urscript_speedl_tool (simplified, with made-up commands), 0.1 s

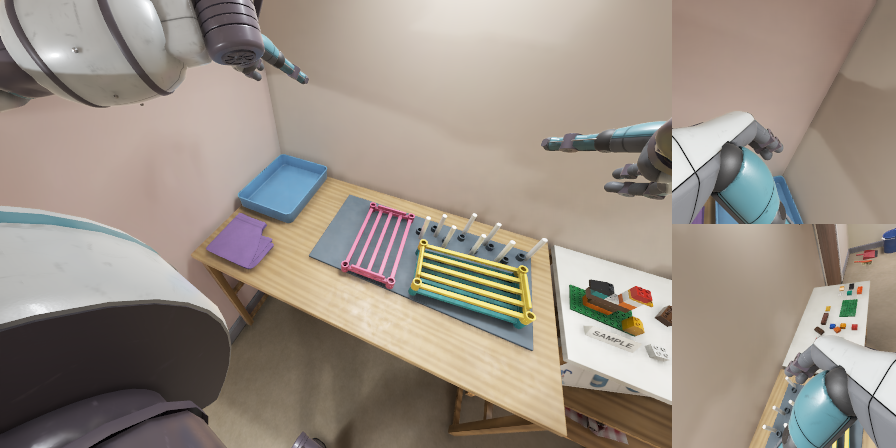R 417 242 348, -7 61 79, 92 35 -18, 119, tips 21 -14 152, 30 130 154, 6 130 155. L -137 211 660, 46 64 62, 83 -5 -56, 119, tips 21 14 152, 30 -130 154, 6 -130 154. Base. Camera 760, 0 75 66, 100 0 0

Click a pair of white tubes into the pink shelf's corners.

right: speedl(in_tool([0.000, 0.000, 0.000, 0.00, 0.00, 0.00]), a=5)
right: rq_move(0)
right: set_thumb([0.000, 0.000, 0.000])
right: set_index([0.000, 0.000, 0.000])
right: set_middle([0.000, 0.000, 0.000])
left: speedl(in_tool([-0.064, 0.048, 0.187, -0.42, 0.02, 0.19]), a=5)
left: rq_move(0)
left: set_thumb([0.000, 0.000, 0.000])
left: set_index([0.000, 0.000, 0.000])
left: set_middle([0.000, 0.000, 0.000])
set_base([0.000, 0.000, 0.00])
